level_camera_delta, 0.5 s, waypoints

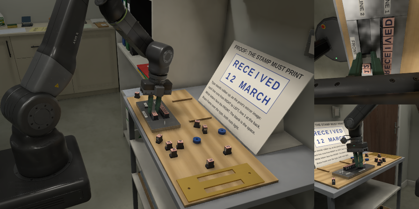R -15 507 929, -12 99 -5, 94 13 31, 17. Base. Camera 554, 0 46 89, 100 0 0

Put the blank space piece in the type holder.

R498506498504500486495 B500500500
